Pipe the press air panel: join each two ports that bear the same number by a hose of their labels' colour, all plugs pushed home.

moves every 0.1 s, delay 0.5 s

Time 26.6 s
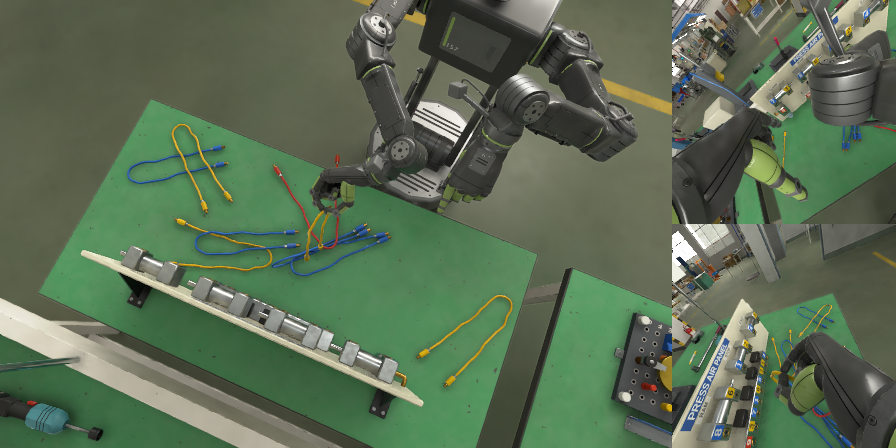C576 R490729316459556428421517559000t518538607i519551609m507545562r490542556l478542551e518709409 L558711325500600500550500587072t515512623i515394624m506457574r490460566l479461560e636704351

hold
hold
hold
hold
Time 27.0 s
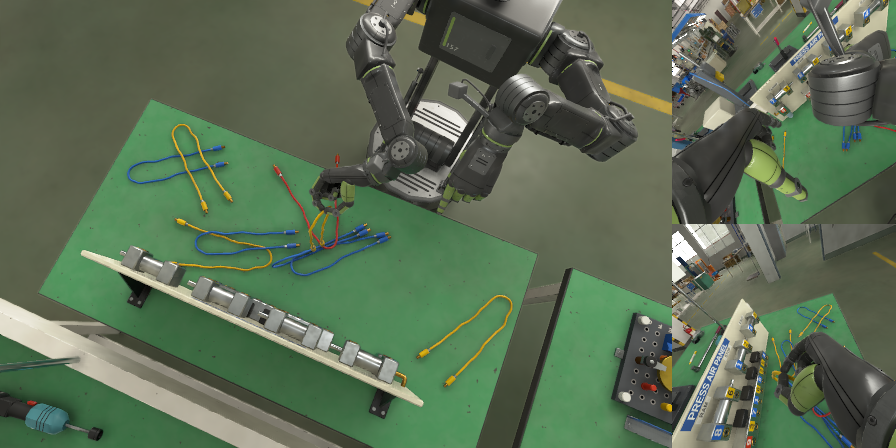C576 R490729316459556428421517559000t518538607i519551609m507545562r490542556l478542551e518709409 L558711325500600500550500587072t515512623i515394624m506457574r490460566l479461560e636704351

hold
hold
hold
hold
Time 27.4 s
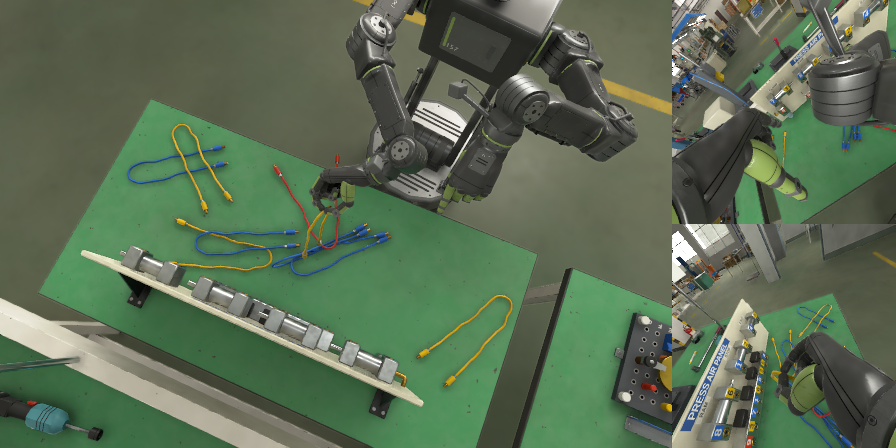C576 R490729316459556428421517559000t518538607i519551609m507545562r490542556l478542551e518709409 L558711325500600500550500587072t515512623i515394624m506457574r490460566l479461560e636704351

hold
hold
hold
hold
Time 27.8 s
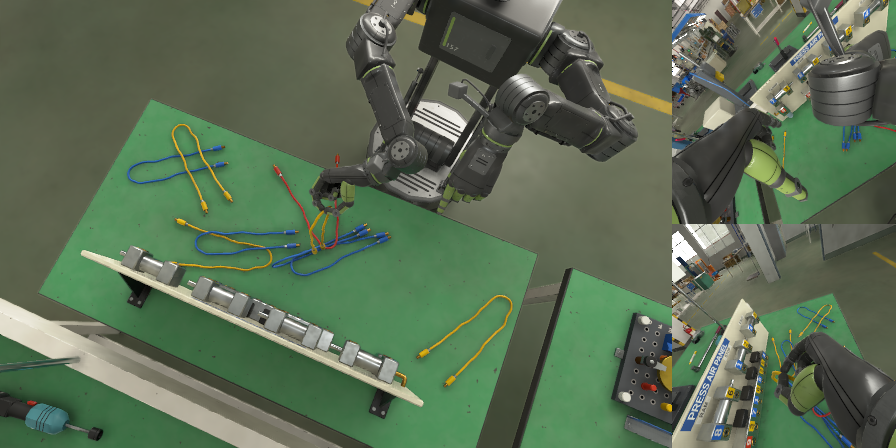C576 R490729316459556428421517559000t518538607i519551609m507545562r490542556l478542551e518709409 L558711325500600500550500587072t515512623i515394624m506457574r490460566l479461560e636704351

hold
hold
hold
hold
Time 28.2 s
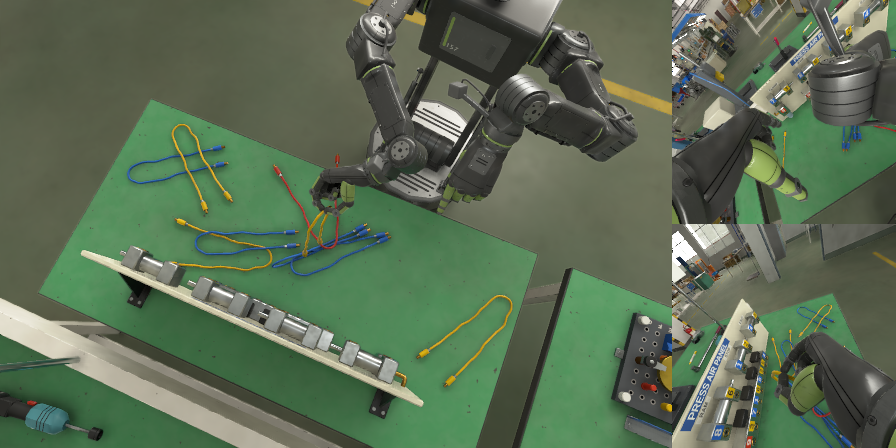C576 R490729316459556428421517559000t518538607i519551609m507545562r490542556l478542551e518709409 L558711325500600500550500587072t515512623i515394624m506457574r490460566l479461560e636704351

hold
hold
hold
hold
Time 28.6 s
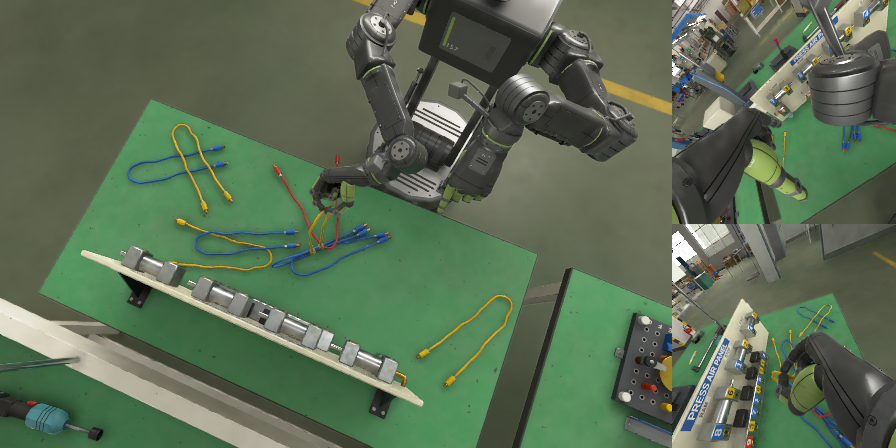C576 R490729316459556428421517559000t518538607i519551609m507545562r490542556l478542551e518709409 L558711325500600500550500587072t515512623i515394624m506457574r490460566l479461560e636704351

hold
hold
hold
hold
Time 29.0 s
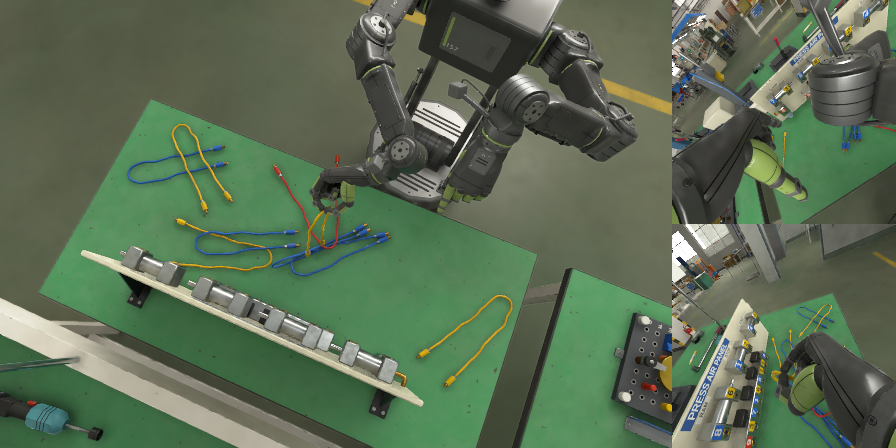C576 R490729316459556428421517559000t518538607i519551609m507545562r490542556l478542551e518709409 L558711325500600500550500587072t515512623i515394624m506457574r490460566l479461560e636704351

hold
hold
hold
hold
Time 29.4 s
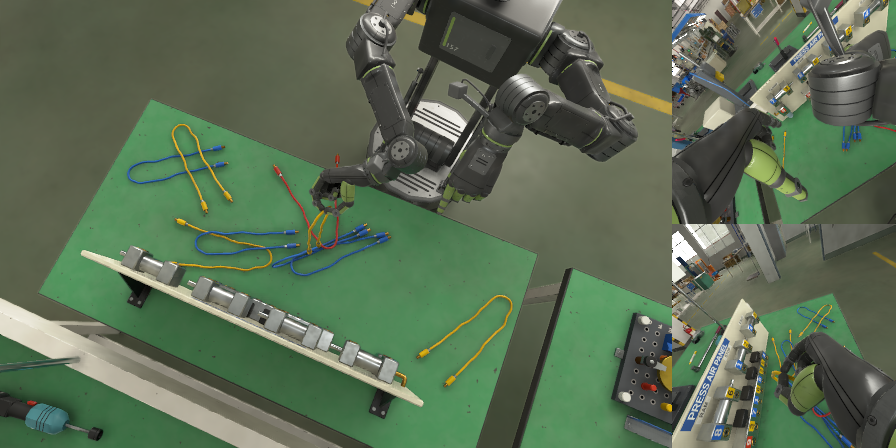C576 R490729316459556428421517559000t518538607i519551609m507545562r490542556l478542551e518709409 L558711325500600500550500587072t515512623i515394624m506457574r490460566l479461560e636704351

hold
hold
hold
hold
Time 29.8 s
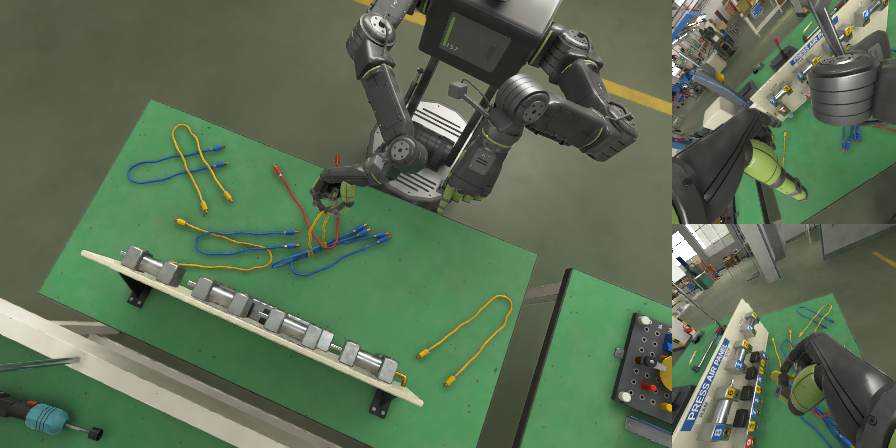C576 R490729316459556428421517559000t518538607i519551609m507545562r490542556l478542551e518709409 L558711325500600500550500587072t515512623i515394624m506457574r490460566l479461560e636704351

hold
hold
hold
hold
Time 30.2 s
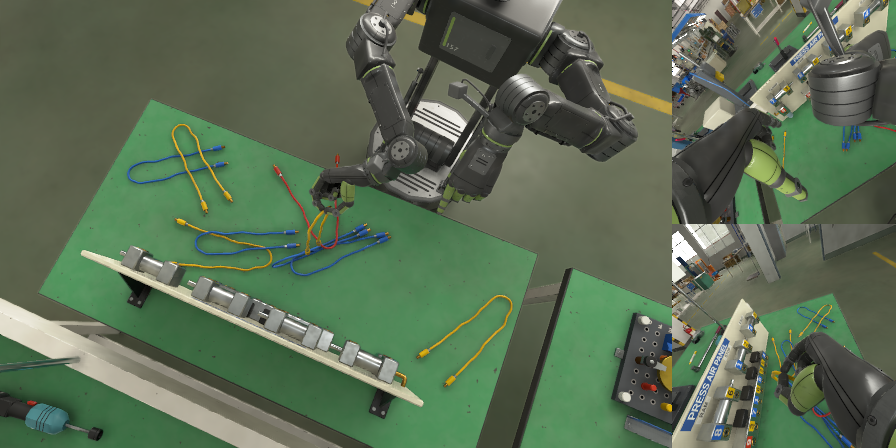C576 R490729316459556428421517559000t518538607i519551609m507545562r490542556l478542551e518709409 L558711325500600500550500587072t515512623i515394624m506457574r490460566l479461560e636704351

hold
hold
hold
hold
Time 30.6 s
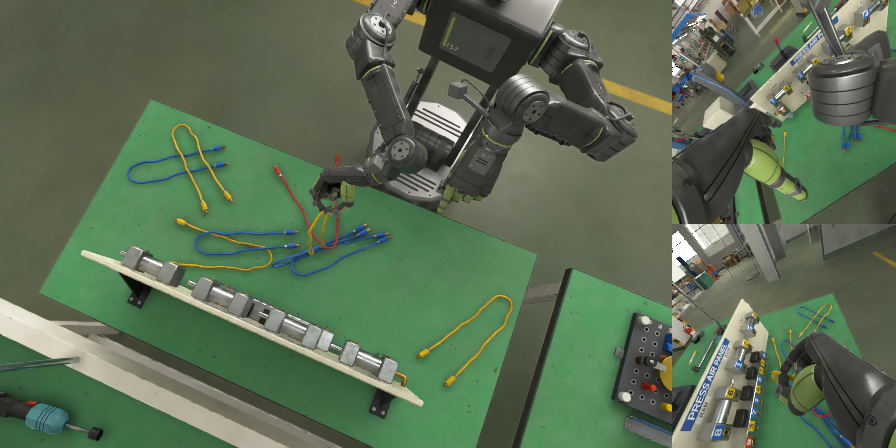C576 R490729316459556428421517559000t518538607i519551609m507545562r490542556l478542551e518709409 L558711325500600500550500587072t515512623i515394624m506457574r490460566l479461560e636704351

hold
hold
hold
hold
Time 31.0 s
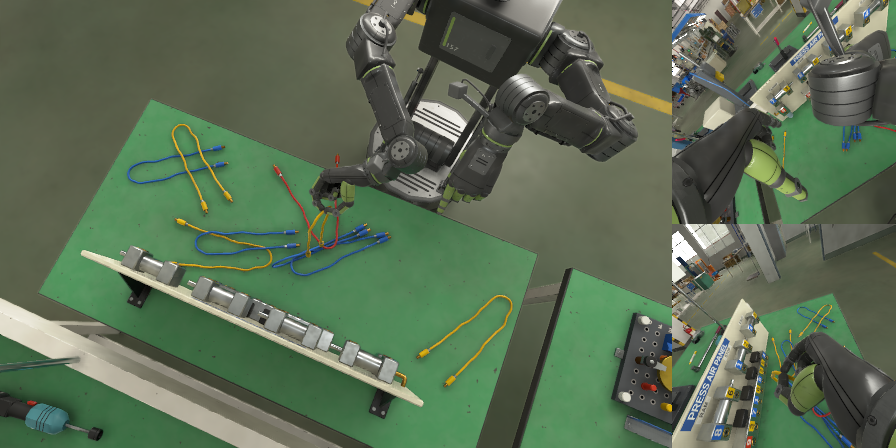C576 R490729316459556428421517559000t518538607i519551609m507545562r490542556l478542551e518709409 L558711325500600500550500587072t515512623i515394624m506457574r490460566l479461560e636704351

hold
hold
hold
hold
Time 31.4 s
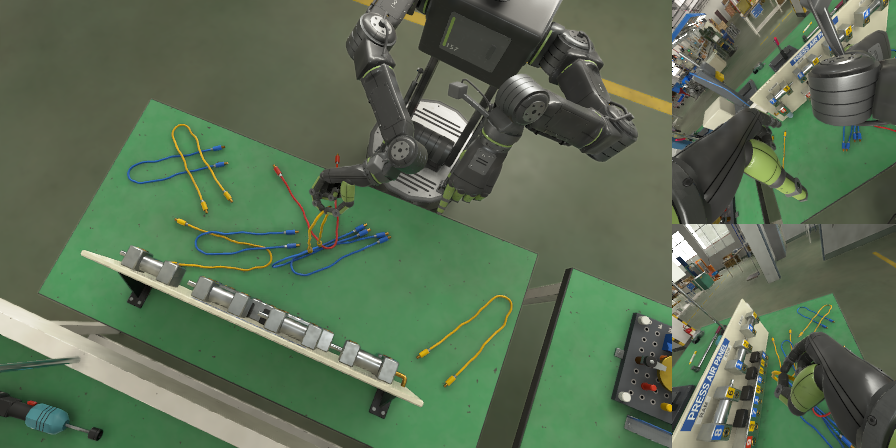C576 R490729316459556428421517559000t518538607i519551609m507545562r490542556l478542551e518709409 L558711325500600500550500587072t515512623i515394624m506457574r490460566l479461560e636704351

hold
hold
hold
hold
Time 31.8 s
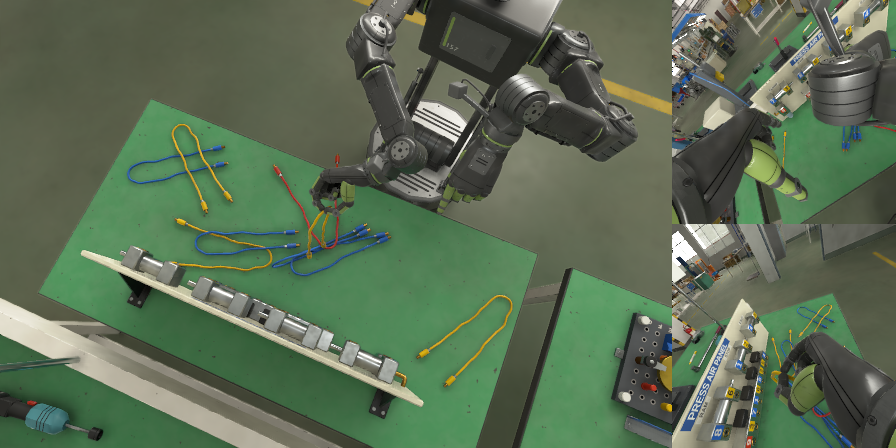C576 R490729316459556428421517559000t518538607i519551609m507545562r490542556l478542551e518709409 L558711325500600500550500587072t515512623i515394624m506457574r490460566l479461560e636704351

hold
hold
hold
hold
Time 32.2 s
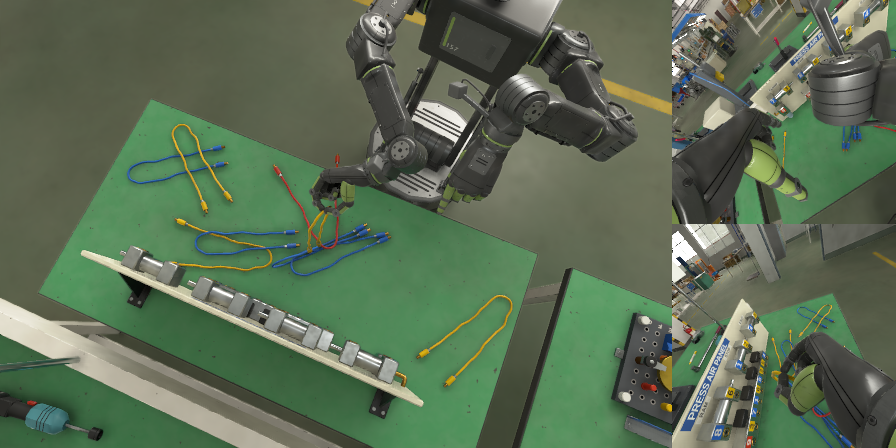C576 R490729316459556428421517559000t518538607i519551609m507545562r490542556l478542551e518709409 L558711325500600500550500587072t515512623i515394624m506457574r490460566l479461560e636704351

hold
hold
R496499503
R489499505500502500500
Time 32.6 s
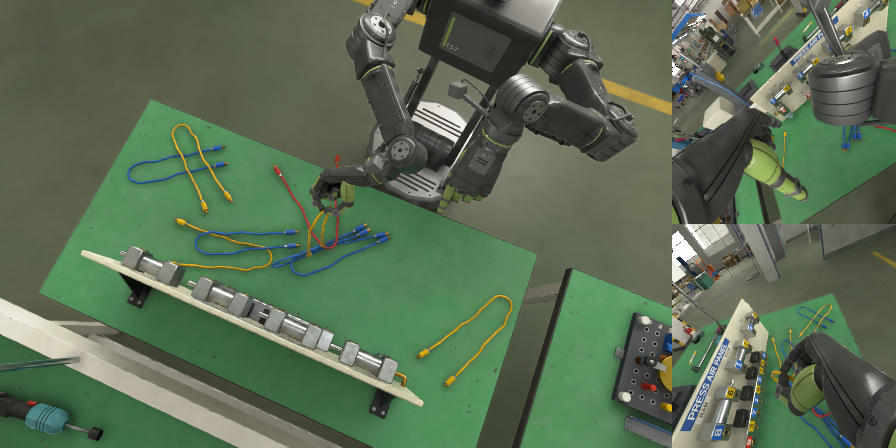C576 R490729316459556428421517559000t518538607i519551609m507545562r490542556l478542551e518709409 L558711325500600500550500587072t515512623i515394624m506457574r490460566l479461560e636704351

R478500507501504499500
R467502509502506499500
R461504513502506499500t503522485i505480483r500501499
R459504516502506499500t502518488i504483487m500501498r500501498l500501499
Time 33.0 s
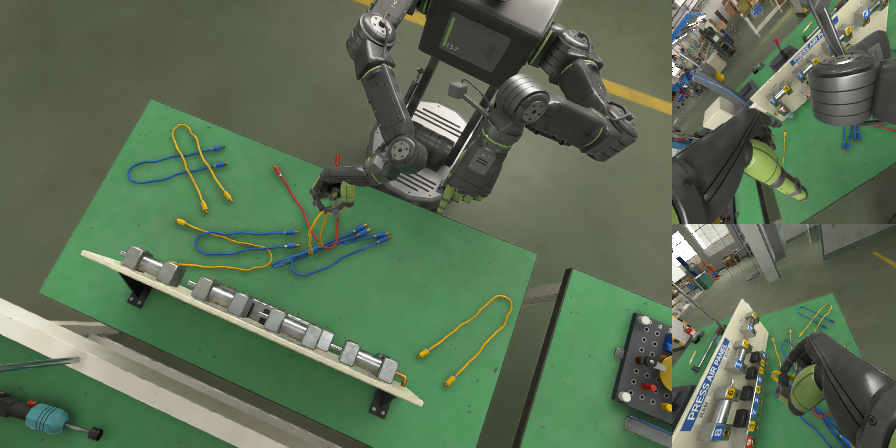C576 R490729316459556428421517559000t518538607i519551609m507545562r490542556l478542551e518709409 L558711325500600500550500587072t515512623i515394624m506457574r490460566l479461560e636704351

R459503518502507500500t502514492i503487491
R459503520501507500500t502513492m500500499r500501499
R461504522502505500500m500500501
R463504526502504500500r500500501l500499501
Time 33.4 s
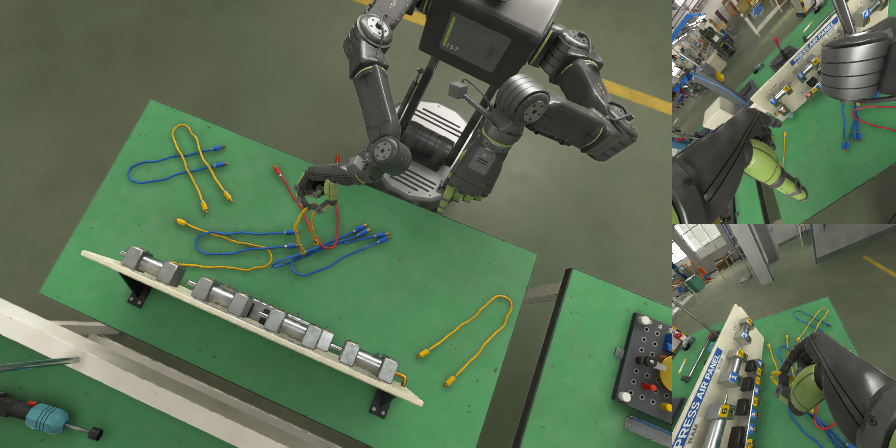C576 R477730319454558433426516565000t518538607i519552609m507545562r490543556l478542551e515711409 L558711325500600500550500587072t515512623i515394624m506457574r490460566l479461560e636704351

R467504529502503500500m500500501
R469503534502503500500
R473503537503503501500l501500500
R475502538503502501500
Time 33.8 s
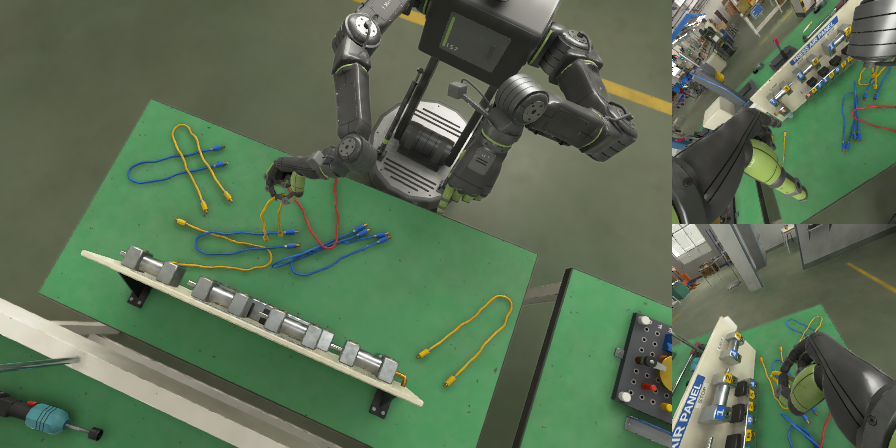C576 R459733327448560439432514572000t518537607i519551609m507545561r490544555l478543550e508712413 L558711325500600500550500587072t515512623i515394624m506457574r490460566l479461560e636704351

R478502539502502501500
R479502540502502501500
R481502541503502501500
R482503542503502501500
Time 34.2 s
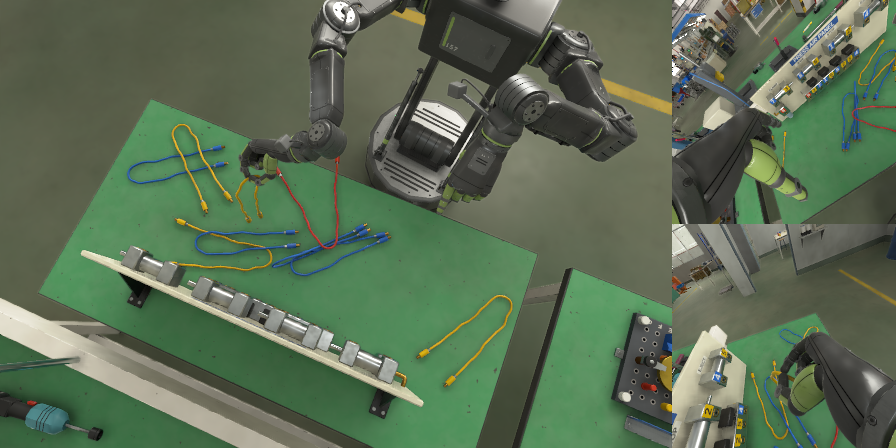C576 R445735341445562444435511575000t518537607i519551609m507545562r490543556l478542551e495711424 L558711325500600500550500587072t515512623i515394624m506457574r490460566l479461560e636704351

R483502541502502501500
R483503542503502501500
R485505542503502502500
R486507540502503502500
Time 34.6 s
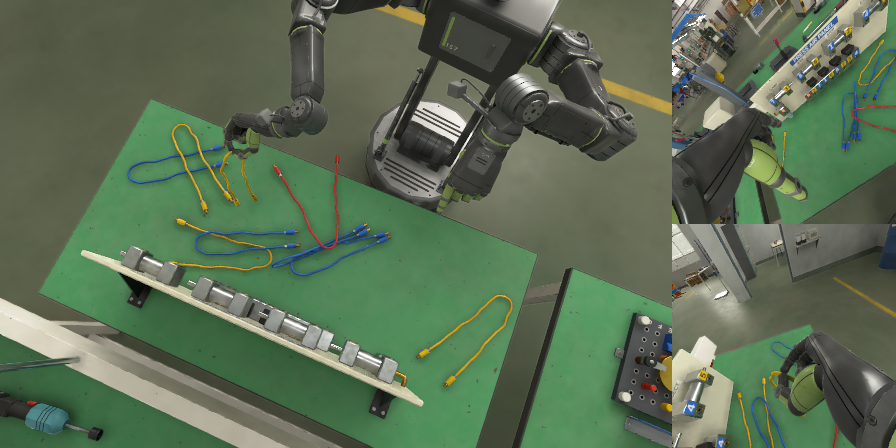C576 R435736358443563447437507577000t518537607i519551609m507545562r490543556l478542550e485710438 L558711325500600500550500587072t515512623i515394624m506457574r490460566l479461560e636704351

R489514535502503500500
R492524527502503499500
R497534514503503497500
R500541504504503494500
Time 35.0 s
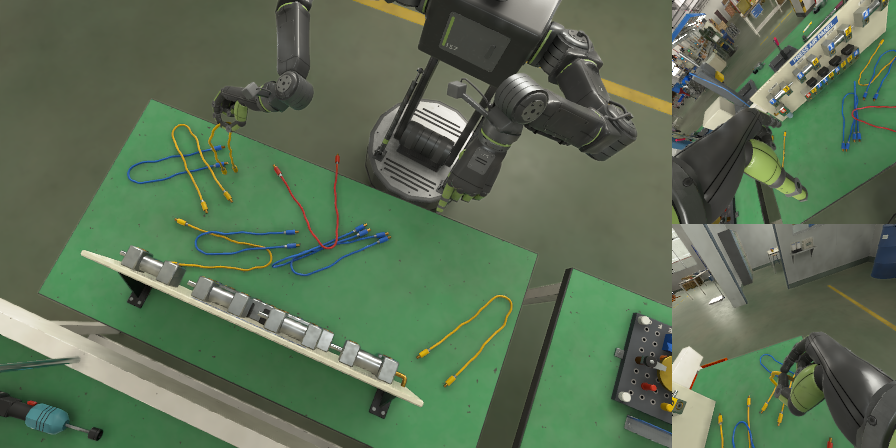C576 R427738376440564451439503579000t518537607i519551609m507545562r490543556l478542550e477711454 L558711325500600500550500587072t515512623i515394624m506457574r490460566l479461560e636704351

R502543500504502493500
R502543500505501493500
R501543501505501493500
R502542501505500493500
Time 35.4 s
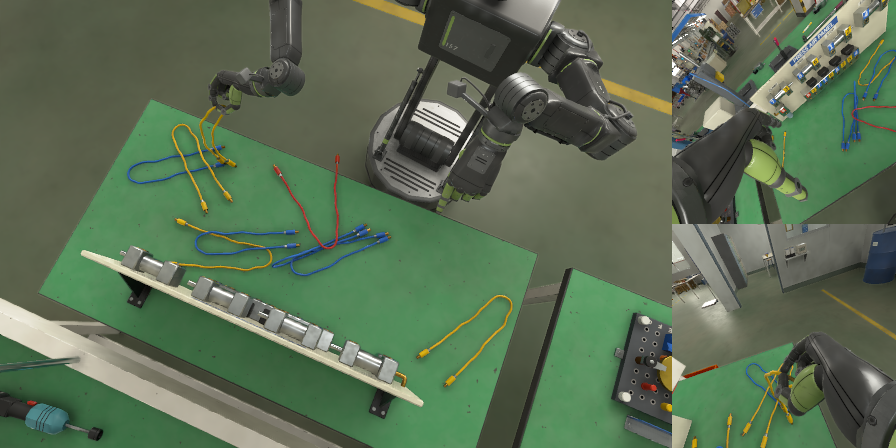C576 R423749388439566456442501582000t518537607i519551609m507545562r490543556l478542550e473716463 L558711325500600500550500587072t515512623i515394624m506457574r490460566l479461560e635704351

R502542500505500492500
R502542500506500492500
R502543500506500492500
R501543500506500492500
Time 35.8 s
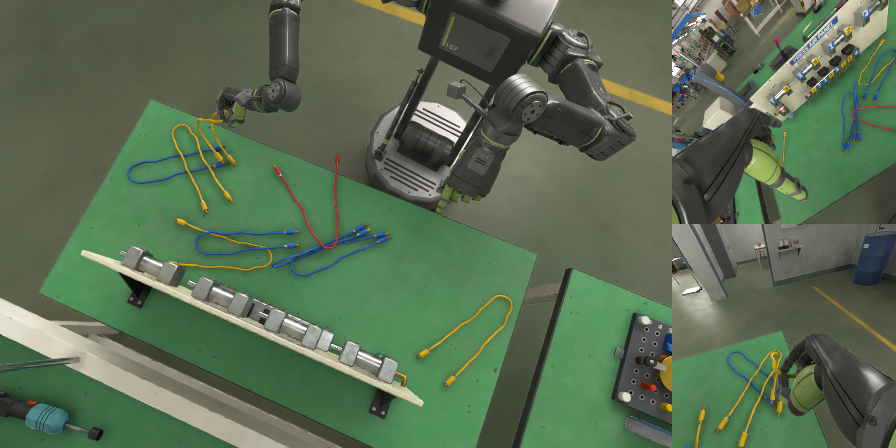C576 R423769388446575463445501583000t518537607i519551609m507545562r490543556l478542550e472722459 L558711325500600500550500587072t515512623i515394624m506457574r490460566l479461560e635704351

R501543500505500493500
R501543501505500494500e505516483
R502540500503499495500e504518484
R502535500502499497500e504518486
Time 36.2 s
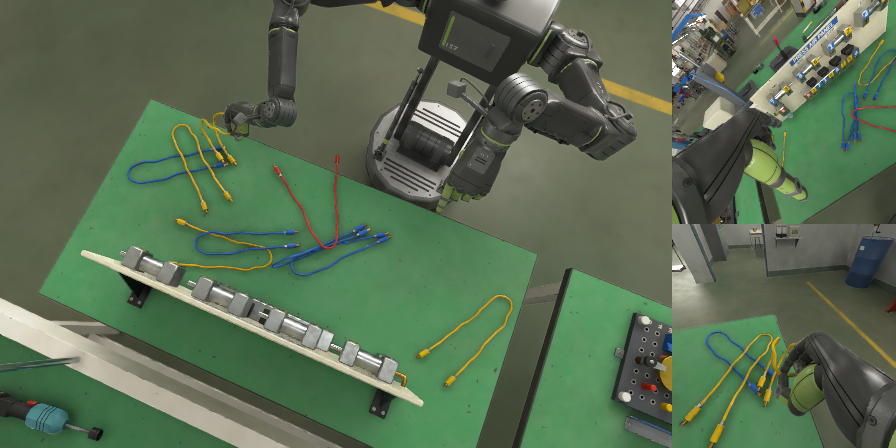C576 R424788388455584470445501583000t518537607i519551609m507545562r490543556l478542550e472729454 L558711325500600500550500587072t515512623i515394624m506457574r490460566l479461560e635704351

R501527501501500498500e504516490
R501517501
R501507501 L502499501
hold
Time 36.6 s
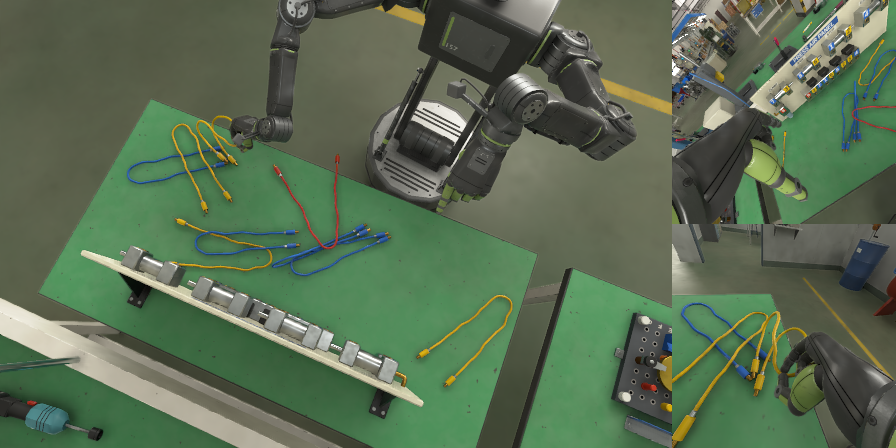C576 R424808388463590475445500583000t518537607i519551609m507545562r490543556l478542550e474737447 L558711325500600500550500587072t515512623i515394624m506457574r490460566l479461560e635704351

hold
hold
hold
hold
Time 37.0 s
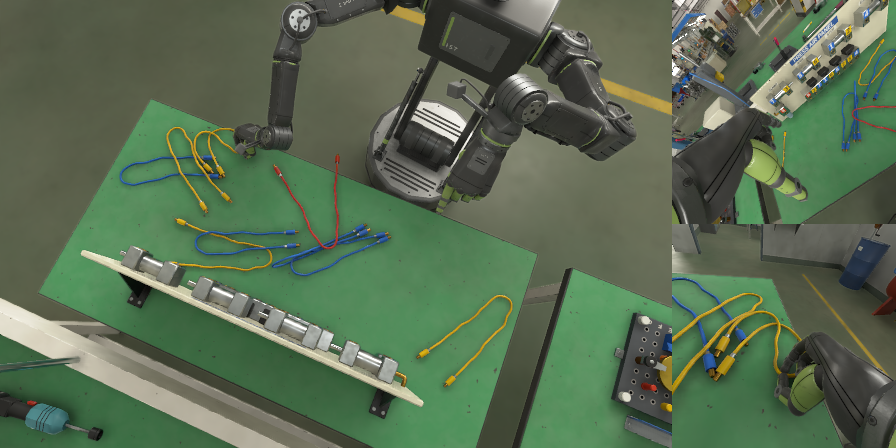C576 R424817389465591476445500583000t518537607i519551609m507545562r490543556l478542550e475742445 L558711325500600500550500587072t515512623i515394624m506457574r490460566l479461560e635704351

R502498500
R502497499
hold
hold
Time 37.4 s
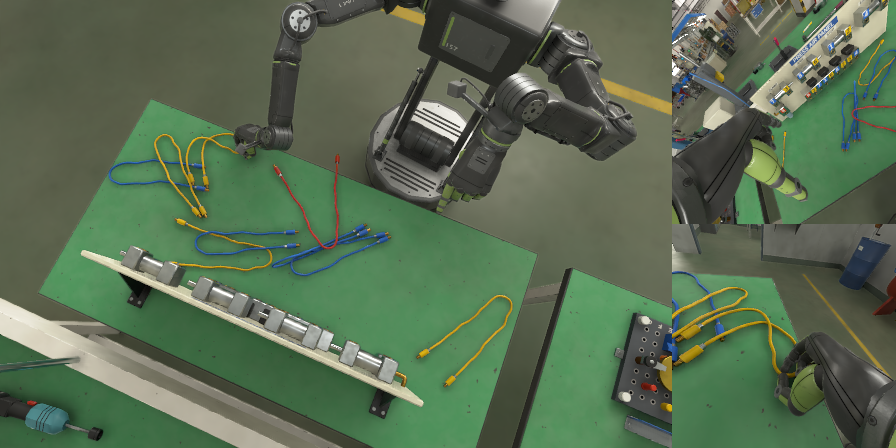C576 R424817389465591476445500583000t518537607i519551609m507545562r490543556l478542550e475742445 L558711325500600500550500587072t515512623i515394624m506457574r490460566l479461560e635704351

hold
R506493499500498501500
R511485498499496501500
R516476496498493502500
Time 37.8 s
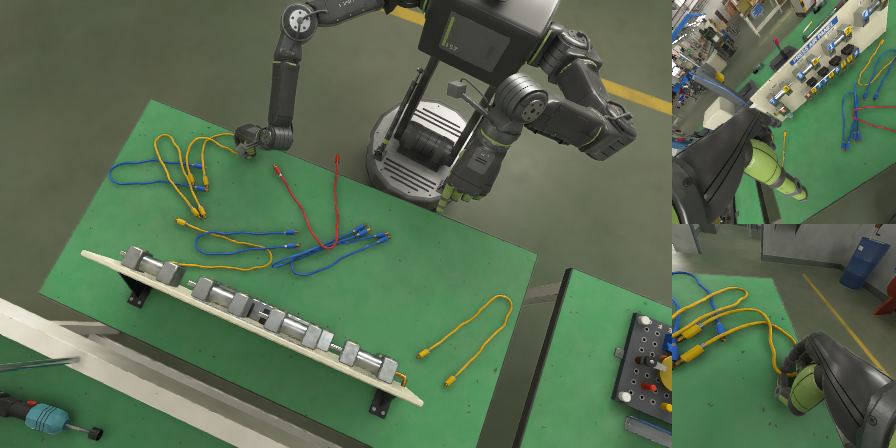C576 R424816388465591476445500583000t518537607i519551609m507545562r490543556l478542550e475742445 L558711325500600500550500587072t515512623i515394624m506457574r490460566l479461560e635704351

R520470494498490503500
R522465493498487503500
R523462492498486503500t502516490i504485489m500500501
R523461491498485503500t502518489i504483487
R522461491499485503500t502516490i504485489
